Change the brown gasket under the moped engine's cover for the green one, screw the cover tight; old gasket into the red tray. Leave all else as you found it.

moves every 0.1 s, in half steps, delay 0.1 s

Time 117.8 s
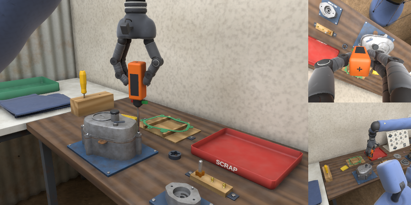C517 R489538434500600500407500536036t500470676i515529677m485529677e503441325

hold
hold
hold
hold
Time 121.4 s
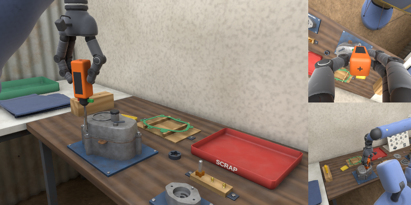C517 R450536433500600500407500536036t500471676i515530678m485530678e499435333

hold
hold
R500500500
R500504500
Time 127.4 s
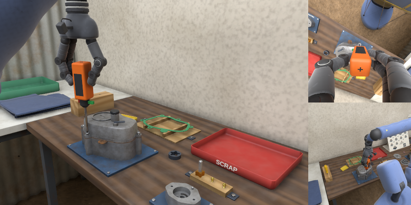C517 R450538433500600500407499536036t500471676i515530677m485530678e500437334

hold
R496476498
R497442500
R501414514e465470487
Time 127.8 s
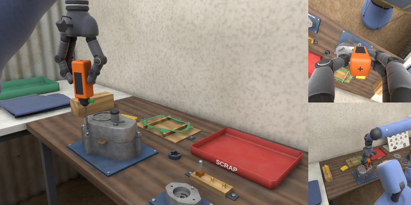C517 R451533433499600500407499536036t500471676i515530678m485530678e499435333

R507406532e454462503
R520434565e464468538
R532470594e477480571
R541494608e483488586
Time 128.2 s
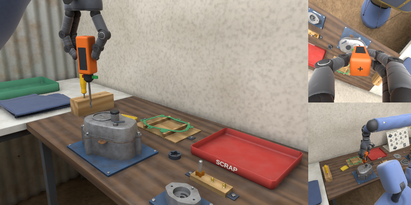C517 R455520446499600500407499536036t500471676i515530678m485530678e491429340

R537506603e488496583
R529534583e505512575
R519564561e525526562
R511576530e536534540
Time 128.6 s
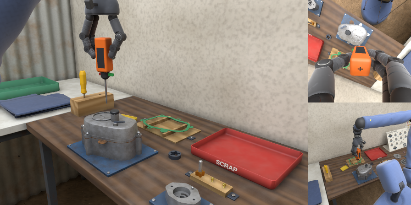C517 R463527464499600499407500536036t500471676i515530678m485530678e491430357

R502564509e535530519
R498538497e524522504
Re513510500
hold
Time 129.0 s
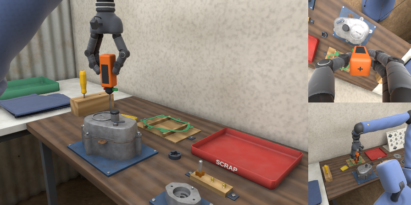C517 R463537465500600500407500536036t500471676i515530678m485530678e495434359

hold
hold
hold
R496500501
R494504502
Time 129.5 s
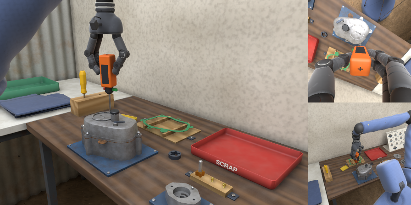C517 R463537465500600500407500536036t500471676i515530678m485530678e495434360

R494508502
R496510501
R497510500
R496510498
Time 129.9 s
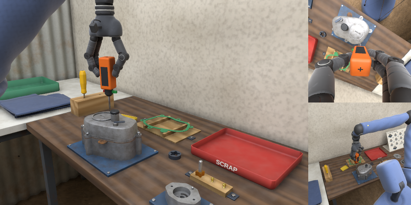C517 R463539465500600500407500536036t500471676i515530678m485530678e496435361

hold
hold
hold
hold
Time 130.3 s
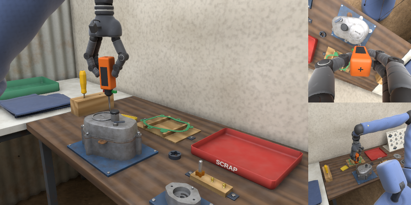C517 R463539465500600500407500536036t500471676i515530678m485530678e496435361

hold
R499510498
hold
hold
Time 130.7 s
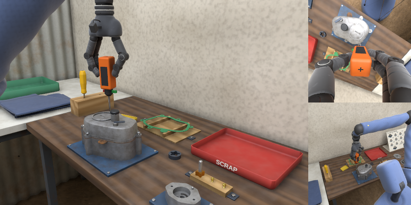C517 R463539465500600500407500536036t500471676i515530677m485530678e496435360

hold
R497510500
R497510500
R497510500
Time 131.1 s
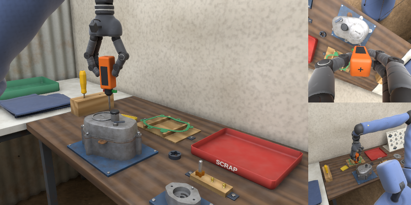C517 R463539466500600500407500536036t500471676i515530677m485530678e496435361

R499508498
hold
hold
R496510498
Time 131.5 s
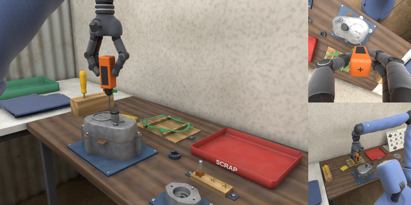C517 R463538466500600500407500536036t500471676i515530677m485530678e496435360

R496510498
hold
R497508500
hold
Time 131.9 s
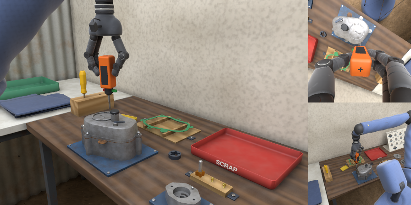C517 R463538465500600500407500536036t500471676i515530677m485530678e496435361

hold
R498508497
hold
hold
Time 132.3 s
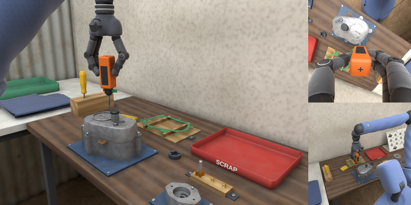C517 R463538465500600500407500536036t500471676i515530678m485530678e496435360

R497510500
hold
R497508500
hold
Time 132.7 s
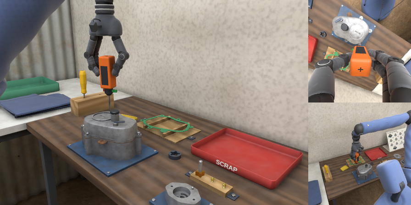C517 R463538466500600500407500536036t500471676i515530678m485530678e496435360

hold
hold
hold
R496510498
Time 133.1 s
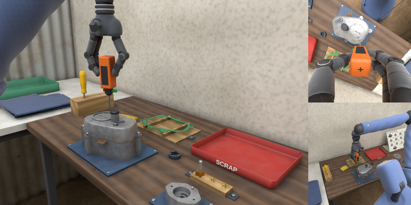C517 R463538466500600500407500536036t500471676i515530678m485530678e496435360

hold
hold
hold
hold
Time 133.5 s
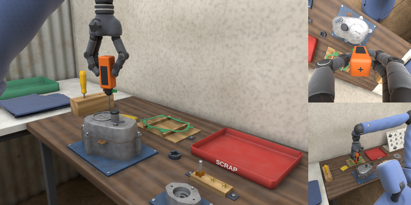C517 R463538465500600500407500536036t500471676i515530677m485530678e496435360

hold
hold
hold
hold
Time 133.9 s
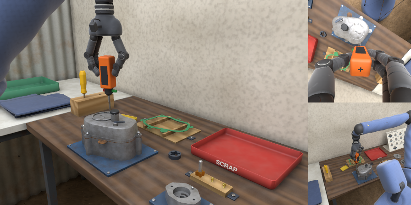C517 R463538465500600500407500536036t500471676i515530677m485530678e496435360

hold
hold
hold
hold
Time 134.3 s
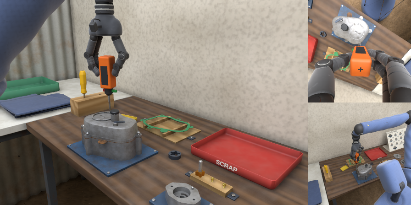C517 R463538465500600500407500536036t500471676i515530677m485530678e496435360

hold
hold
hold
hold
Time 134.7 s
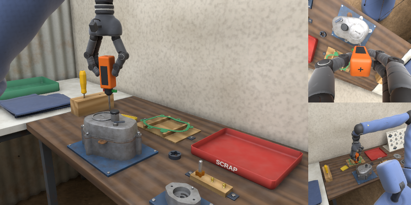C517 R463538465500600500407500536036t500471676i515530677m485530678e496435360

hold
hold
hold
hold
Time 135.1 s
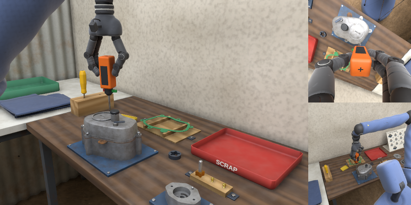C517 R463538465500600500407500536036t500471676i515530677m485530678e496435360

hold
R499480498
R497450500
R493416508e464470490
